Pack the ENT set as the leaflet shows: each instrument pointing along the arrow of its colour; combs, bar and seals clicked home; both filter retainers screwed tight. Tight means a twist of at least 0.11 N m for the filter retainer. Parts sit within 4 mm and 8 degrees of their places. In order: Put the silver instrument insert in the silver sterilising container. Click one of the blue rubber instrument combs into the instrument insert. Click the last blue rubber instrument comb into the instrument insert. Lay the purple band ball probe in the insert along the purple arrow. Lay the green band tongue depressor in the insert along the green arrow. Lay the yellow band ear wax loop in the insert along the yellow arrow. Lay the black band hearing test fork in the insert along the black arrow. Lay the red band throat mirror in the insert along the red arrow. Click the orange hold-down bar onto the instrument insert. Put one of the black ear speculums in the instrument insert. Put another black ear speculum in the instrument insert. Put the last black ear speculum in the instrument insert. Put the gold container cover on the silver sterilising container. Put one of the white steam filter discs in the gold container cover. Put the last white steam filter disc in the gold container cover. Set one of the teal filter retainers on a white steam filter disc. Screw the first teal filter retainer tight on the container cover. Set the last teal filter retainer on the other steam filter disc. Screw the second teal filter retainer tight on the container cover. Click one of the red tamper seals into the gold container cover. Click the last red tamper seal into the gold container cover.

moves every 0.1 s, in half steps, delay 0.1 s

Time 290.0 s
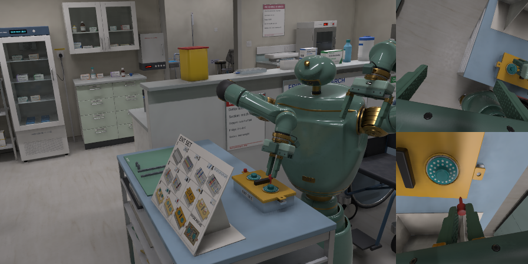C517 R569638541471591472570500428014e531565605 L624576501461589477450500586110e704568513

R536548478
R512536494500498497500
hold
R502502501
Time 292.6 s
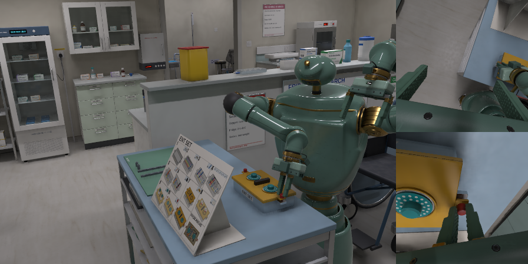C517 R576654536473591470571498430014e537577593 L624576501461589477450500586110e704568513

hold
hold
hold
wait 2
R499498502500500500511
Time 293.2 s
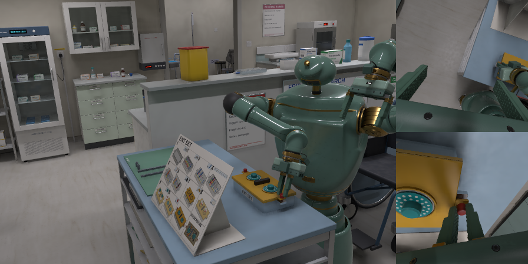C517 R576654536473592471571498430014e537577594 L623576501461589477450500586110e704568513

hold
hold
hold
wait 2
R500474500
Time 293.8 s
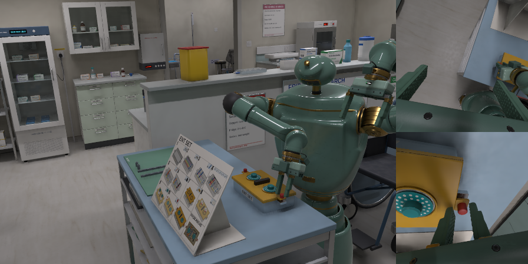C517 R575654536473592471571498430025e537577594 L623576501461589477450500586110e704568513

R502448501
R502418501
R502400504501500498500
R503394518508500493500
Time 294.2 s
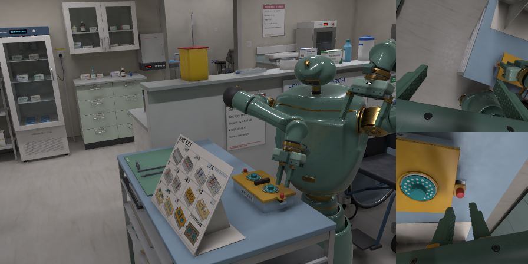C517 R575641536473592470571498430025e537571596 L623576501461589477450500586110e704568513

R507404539516500487540
R509438572523500478540
R513476598529500474540
R514500607530500473500e455506543
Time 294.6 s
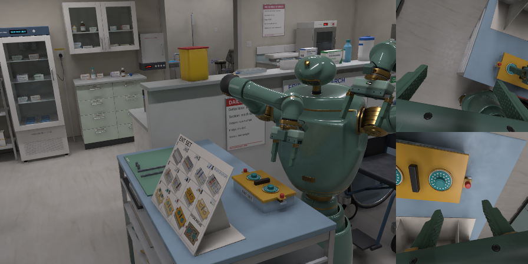C517 R577625547484597481571498430078e535560605 L624576501461589477450500586110e704568513

R512508603527500476500
R511510586521500481500
R508508563516500487500
R505504535
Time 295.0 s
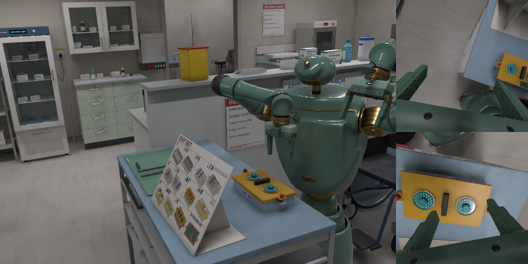C517 R579626566499600497572498430080e526561614 L623576501461589477450500586110e704568513

R501502514
hold
hold
hold
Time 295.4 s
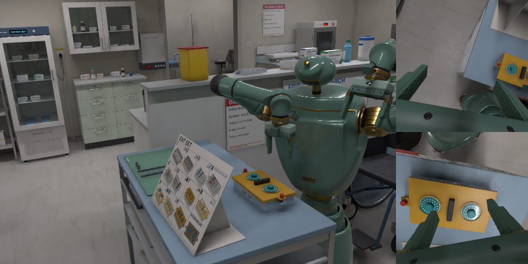C517 R580627569500600499571499430080e525561616 L623576501461589477450500586110e704568513

hold
R502500501
hold
hold
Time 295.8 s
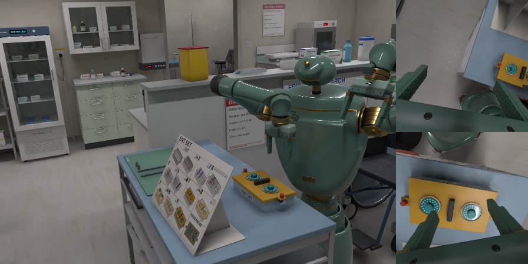C517 R580627569500600500571499430080e525561616 L623576501461589477450500586110e704568513

hold
hold
hold
hold
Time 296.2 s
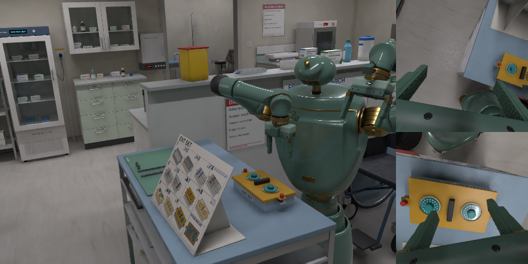C517 R580627569500600500571499430080e525561616 L623576501461589477450500586110e704568513

done
